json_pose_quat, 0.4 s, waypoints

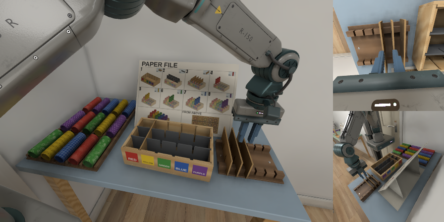R 496 -446 108, -1 1 -100, -11 99 1, 18. Camera 95 -320 427, 80 26 -54, 30 -95 -1
{"arm": {"position": [0.496, -0.446, 0.108], "rotation": [0.004, 0.057, -0.998, -0.005], "gripper": 0.018}}

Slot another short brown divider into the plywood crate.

{"arm": {"position": [0.502, -0.458, 0.106], "rotation": [0.002, 0.057, -0.998, -0.002]}}
